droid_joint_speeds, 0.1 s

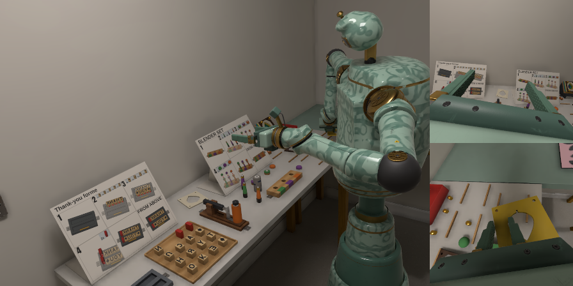R joints 6 102 -86 110 36 -63 11, 40 -680 90, -15 -68 -72, -98 22 0, 30. L joints 52 77 -56 136 14 -23 -108, 466 193 434, 79 -60 -7, -61 -79 -11, 110. Torso joints 471. Base. Camera 393 1269 837, 16 -92 -37, -98 -12 -12

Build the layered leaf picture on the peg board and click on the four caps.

[0.05, -0.05, 0.15, -0.08, 0.52, -0.14, -0.10, 0.75, 0.00, 0.00, 0.00, 0.00, 0.00, 0.00, 0.00, 0.00, 0.000, 0.000, 0.000, 0.00]
